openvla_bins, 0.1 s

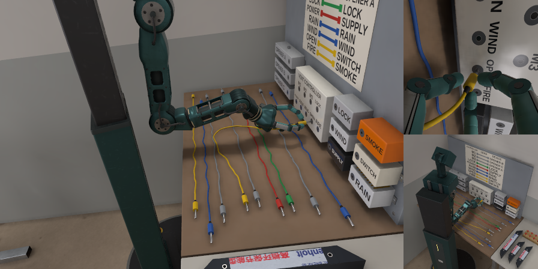R 347 -41 1030, 99 16 1, 9 -48 -87, 24, tips 0 -20 152, 17 10 152, -18 10 153. Base. Camera 605, -11 -85 -52

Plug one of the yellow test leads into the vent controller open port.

128 129 128 128 128 128 39 128 129 128 127 127 128 129 127 128 128 128 128
